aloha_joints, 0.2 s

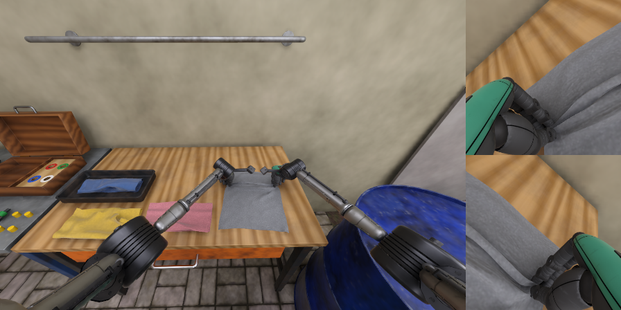R joints 45 28 -48 67 28 -52 31, 630 -204 815, 1 0 -100, 100 1 1, 0, tips 16 36 125, 21 49 125, 4 49 125, -13 47 122, -27 49 109. L joints 48 -1 -43 51 6 -58 41, 631 16 816, 0 0 -100, -100 -1 0, 0, tips 16 -38 125, 20 -53 126, 3 -52 125, -13 -47 121, -27 -49 109. Torso joints 319. Base. Head 0 34. Camera 111 0 1389, 79 0 -61, 0 -100 0
[0.834, -0.014, -0.756, 0.896, 0.097, -1.007, 0.709, 0.00, 0.016, -0.038, 0.125, 0.020, -0.053, 0.126, 0.003, -0.052, 0.125, -0.013, -0.047, 0.121, -0.027, -0.049, 0.109, 0.790, 0.483, -0.835, 1.164, 0.494, -0.909, 0.549, 0.00, 0.016, 0.036, 0.125, 0.021, 0.049, 0.125, 0.004, 0.049, 0.125, -0.013, 0.047, 0.122, -0.027, 0.049, 0.109, 0.319, 0.000, 0.000, 0.000, -0.001, 0.601]

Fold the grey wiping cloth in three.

[0.836, -0.015, -0.756, 0.888, 0.098, -1.004, 0.707, 0.00, 0.020, -0.074, 0.107, 0.019, -0.031, 0.116, 0.005, -0.043, 0.121, -0.013, -0.047, 0.122, -0.027, -0.049, 0.109, 0.789, 0.482, -0.836, 1.159, 0.493, -0.907, 0.548, 0.00, 0.020, 0.072, 0.107, 0.019, 0.030, 0.116, 0.005, 0.041, 0.120, -0.013, 0.047, 0.122, -0.027, 0.049, 0.109, 0.319, 0.000, 0.000, 0.000, -0.001, 0.601]
